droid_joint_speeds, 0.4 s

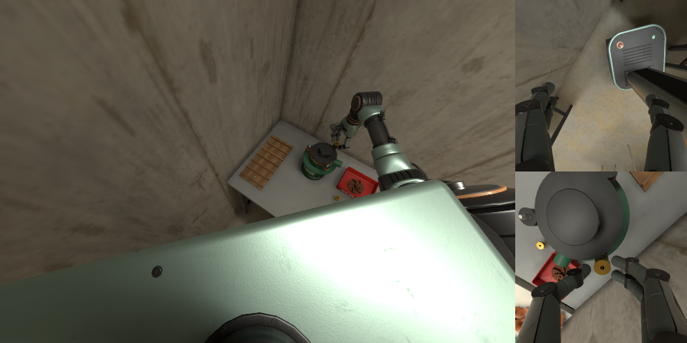R joints 16 36 76 34 -95 -4, 483 -488 203, 0 -1 -100, 100 -7 0, 29, tips 0 -24 146, 12 23 147, -12 22 146. L joints -58 10 116 6 -58 80, 70 275 53, 0 0 -100, -27 -96 0, 126, tips 0 75 146, 12 -74 147, -12 -74 147. Torso joints 907. Base. Camera 111 -15 867, 42 -10 -90, -23 -97 0

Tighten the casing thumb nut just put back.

[0.00, 0.01, -0.01, 0.01, 0.02, -2.13, 0.77, 0.000, 0.000, 0.000, 0.000, 0.000, 0.000, 0.000, 0.000, 0.000, 0.00, 0.00, 0.00, 0.00, 0.00, 0.00, 0.00, 0.000, 0.000, 0.000, 0.000, 0.000, 0.000, 0.000, 0.000, 0.000, 0.000, 0.000, 0.000, 0.000]
